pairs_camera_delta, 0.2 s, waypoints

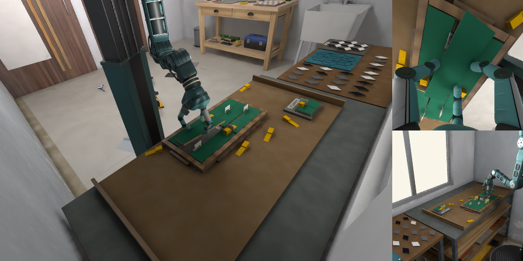R 8 -21 761, 8 78 62, -62 -45 64, 67, tips 0 -48 153, 33 19 151, -33 19 151. Base. Camera 563, -7 -77 -64

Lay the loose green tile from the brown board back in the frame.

position x=+1 y=+11 z=+9 rotation rx=+0.0 ry=+0.3 rz=-0.1 grip=-15 thumb thumb_x=+0 thumb_y=+14 thumb_z=-2 index index_x=-8 index_y=-5 index_z=-2 middle middle_x=+8 middle_y=-5 middle_z=-2 | base forward=+0 left=+0 turn_left=+0.0
